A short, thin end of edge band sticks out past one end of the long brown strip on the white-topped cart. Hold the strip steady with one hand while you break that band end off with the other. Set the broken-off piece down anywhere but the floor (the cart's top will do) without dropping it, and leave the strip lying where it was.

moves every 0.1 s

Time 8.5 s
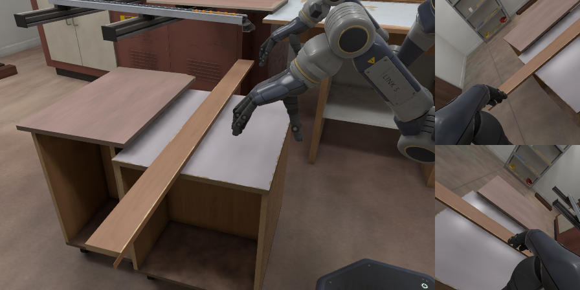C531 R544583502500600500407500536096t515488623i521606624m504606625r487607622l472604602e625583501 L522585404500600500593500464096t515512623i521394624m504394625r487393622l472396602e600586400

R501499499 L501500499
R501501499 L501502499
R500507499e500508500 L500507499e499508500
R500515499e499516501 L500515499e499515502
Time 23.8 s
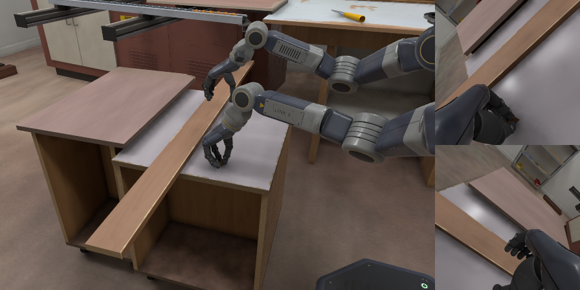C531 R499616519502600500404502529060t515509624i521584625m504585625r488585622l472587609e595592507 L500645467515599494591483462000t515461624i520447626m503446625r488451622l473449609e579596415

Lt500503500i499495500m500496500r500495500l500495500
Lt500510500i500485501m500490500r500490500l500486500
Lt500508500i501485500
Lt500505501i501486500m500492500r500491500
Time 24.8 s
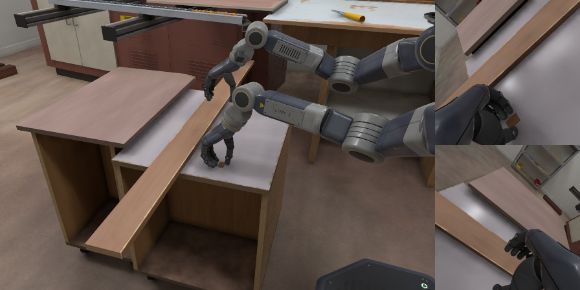C531 R499616519502600500404502529060t515509624i521584625m504585625r488585622l472587609e595592507 L500644467515599494591484462020t515469625i522433625m504436625r488436622l473434609e580596415

L501500500t500506499i501493501m500495500r500494500l500494500
L501495500t500514499i501483500m500487500r500486500l500487500
L502487499500500500500t500521500i501473499m500483500r500486500l499481500
L502475498501498502500i499481499m500485500r500487500l500485500
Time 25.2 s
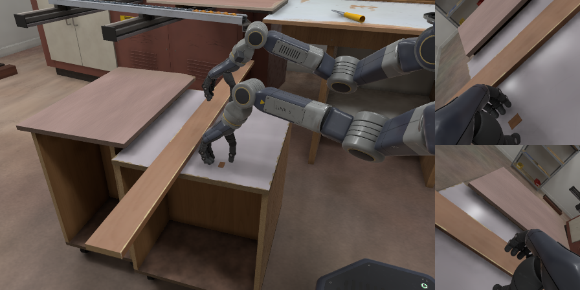C531 R499617519503600500404503529060t515509624i521584625m504585625r488585622l472587609e595592507 L500641467515599494591484462052t515485624i523413625m504422625r488423622l472419610e580596415

L503466496502497504500i498496500m500491500r500490500
L506457492502496506500t500503500i498505501l501497500
L508453487502496507500e518496504
L510456484502496507500e519497503
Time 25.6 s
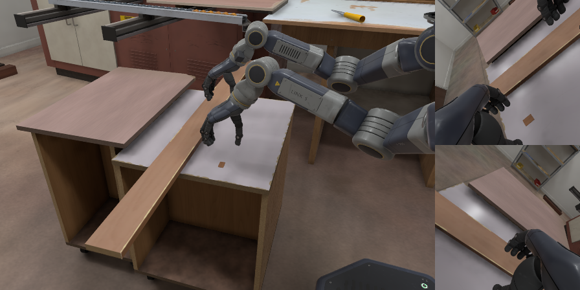C531 R499616519502600500404502529060t515509624i521584625m504585625r488585622l472587609e595592507 L502622463506600498594494467060t515491625i521415626m504416625r487415622l473413610e586595416

L511463482502496506500i500501500e516499501
L509474485501497504500
L506484490500498502500
L502493494500499501500
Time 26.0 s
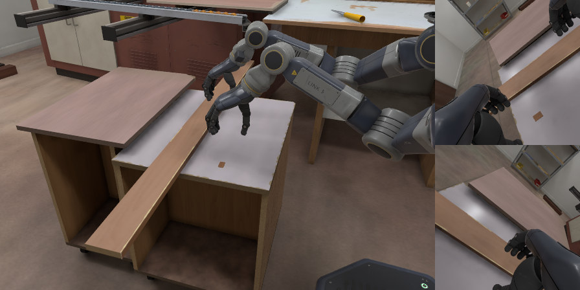C531 R499616519503600500404503529060t515509624i521584625m504585625r488585622l472587609e595592507 L505613458500600500596500471060t515491625i521416626m504416625r487415622l473413610e592595416

L501497498
hold
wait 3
L501499498
L501498498
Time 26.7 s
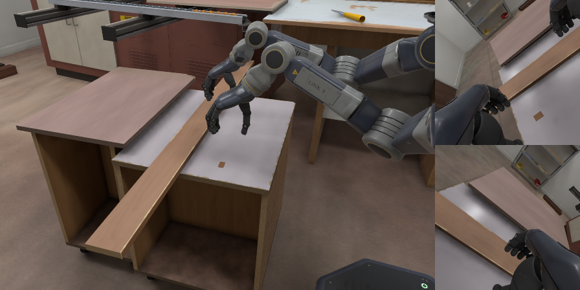C531 R499616519502600500404502529060t515509624i521584625m504585625r488585622l472587609e595592507 L505612458500600500596500471060t515491625i521416626m504416625r487415622l473413610e592595416

hold
hold
hold
hold
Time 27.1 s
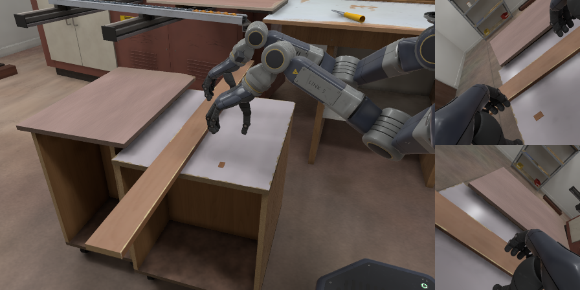C531 R499616519502600500404502529060t515509624i521584625m504585625r488585622l472587609e595592507 L505612457500600500596500471060t515491625i521416626m504416625r487415622l473413610e592595416

hold
hold
hold
hold
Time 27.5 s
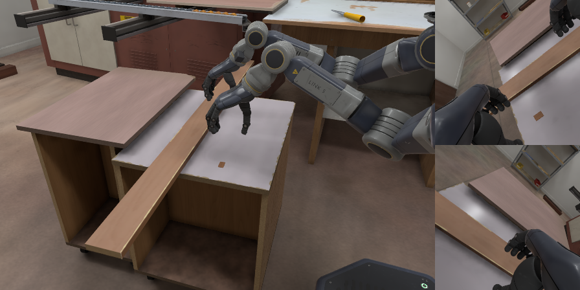C531 R499616519502600500404502529060t515509624i521584625m504585625r488585622l472587609e595592507 L505612458500600500596500471060t515491625i521416626m504416625r487415622l473413610e592595416

done
